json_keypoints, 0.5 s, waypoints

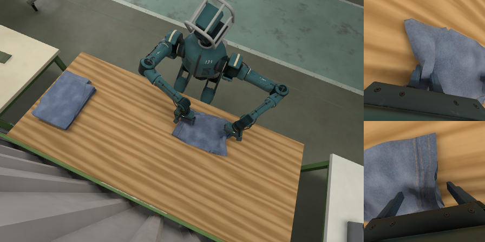R 454 64 52, 0 14 -99, 1 -99 -14, 110. L 448 341 32, 34 -27 -90, -1 -96 29, 20. Base. Camera 909 143 1112, -38 -8 -92, -39 92 8
{"right": {"points": [453.7, 47.3, 170.9, 453.2, 128.0, 60.9, 454.1, -0.5, 43.1]}, "left": {"points": [407.3, 374.2, 139.5, 447.9, 322.2, 37.3, 448.2, 360.4, 25.8]}, "base": [0.0, 0.0, 0.000]}

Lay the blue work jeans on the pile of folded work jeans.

{"right": {"points": [453.6, 49.7, 154.3, 453.7, 133.3, 46.5, 454.7, 5.4, 25.3]}, "left": {"points": [407.1, 374.0, 137.6, 447.4, 326.4, 33.9, 447.6, 355.8, 25.1]}}
